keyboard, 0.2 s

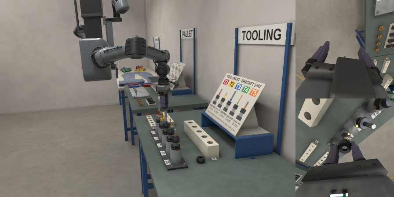R 82 393 1381, 1 100 -1, -43 -1 -90, 41. L -358 337 2223, 0 100 0, 97 0 -25, 94. Base. Camera 1446, -1 25 97, 100 5 0

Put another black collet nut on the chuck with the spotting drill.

R> a12 f11 w2 q4 x10
